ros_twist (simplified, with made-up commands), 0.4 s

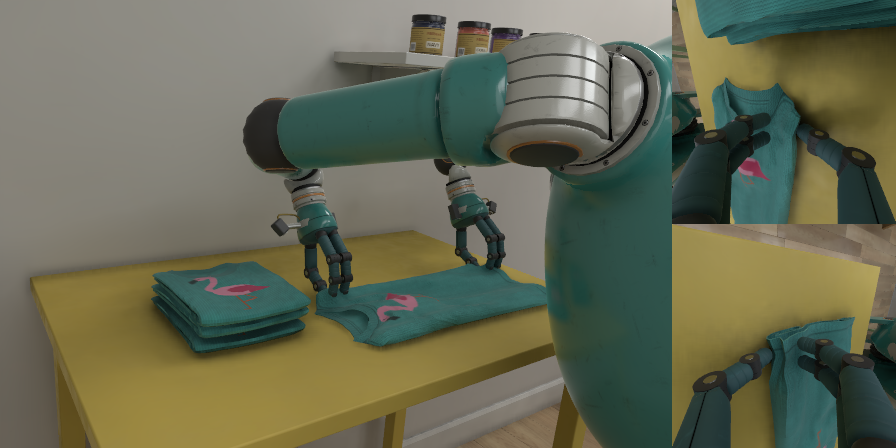R 462 -188 787, -54 -1 -84, -84 -1 54, 27, tips 0 -22 145, 12 23 147, -12 23 147. L 471 185 788, -54 0 -84, 84 -1 -54, 29, tips 0 23 145, 12 -23 147, -12 -23 146. Base. Camera -267 702 1138, 79 -56 -25, -56 -83 7

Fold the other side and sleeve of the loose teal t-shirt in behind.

right_twist: {linear: {x: 0.034, y: 0.001, z: 0.002}, angular: {x: 0.01, y: -0.37, z: 0.00}}
right_gripper: {position: 0.030}
right_thumb: {thumb_x: 0.000, thumb_y: -0.003, thumb_z: 0.000}
right_index: {index_x: 0.000, index_y: 0.000, index_z: 0.000}
right_middle: {middle_x: 0.000, middle_y: 0.000, middle_z: 0.000}
left_twist: {linear: {x: 0.034, y: 0.001, z: 0.001}, angular: {x: 0.00, y: -0.37, z: 0.00}}
left_gripper: {position: 0.028}
left_thumb: {thumb_x: 0.000, thumb_y: 0.000, thumb_z: 0.000}
left_index: {index_x: 0.000, index_y: 0.000, index_z: 0.000}
left_middle: {middle_x: 0.000, middle_y: 0.003, middle_z: -0.001}
cmd_vel: {linear: {x: 0.000, y: 0.000}, angular: {z: 0.000}}
